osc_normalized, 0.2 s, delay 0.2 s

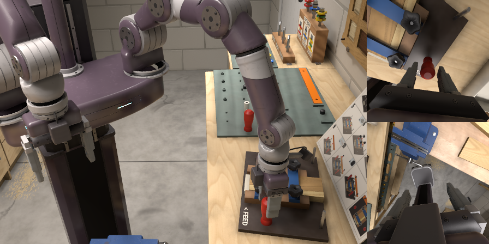R 322 -139 1162, 0 0 -100, 0 -100 0, 94. L 483 280 936, 0 0 -100, 91 -42 0, 50. Base. Camera 957 -245 1630, -72 44 -54, 55 84 -4

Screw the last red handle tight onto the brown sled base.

[0.000, 0.000, 0.000, 0.000, 0.000, 0.000, -1.00, -0.038, 0.018, 0.139, 0.000, 0.002, 0.080, -0.07, 0.000, 0.000, 0.000]
